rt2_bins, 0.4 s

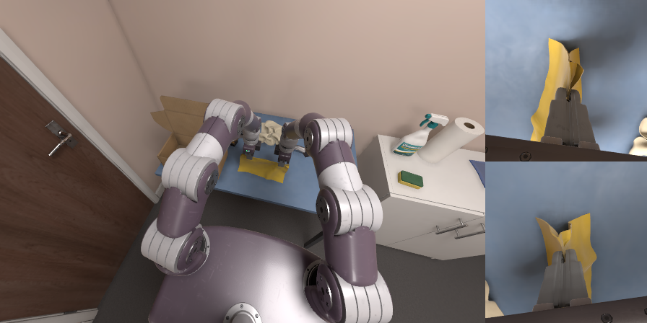R 535 -43 903, 0 0 -100, -100 0 0, 3. L 539 113 904, 2 0 -100, 100 0 2, 3. Base. Camera 14 18 1636, 55 14 -82, 24 -97 0

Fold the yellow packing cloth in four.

0 135 94 151 131 111 128 247 136 94 152 125 112 128 255 128 128 128
